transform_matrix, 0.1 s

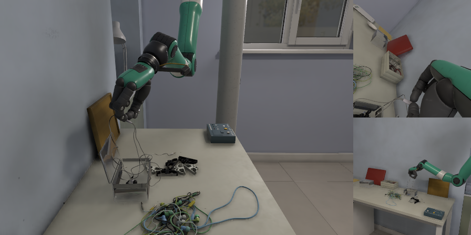R 296 709 204, 33 19 -92, 33 89 31, 0, tips 24 44 133, 28 67 135, 9 56 78. Camera 151 1291 405, 1 -95 -31, -100 -1 0
matrix: -0.883 0.333 0.331 0.296 0.409 0.892 0.192 0.709 -0.232 0.305 -0.924 0.204; gripper: 0.000; thumb: 0.024 0.044 0.133; index: 0.028 0.067 0.135; middle: 0.009 0.056 0.078

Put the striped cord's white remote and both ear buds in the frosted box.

matrix: -0.903 0.209 0.376 0.296 0.286 0.945 0.160 0.710 -0.322 0.252 -0.913 0.181; thumb: 0.024 0.048 0.132; index: 0.028 0.063 0.134
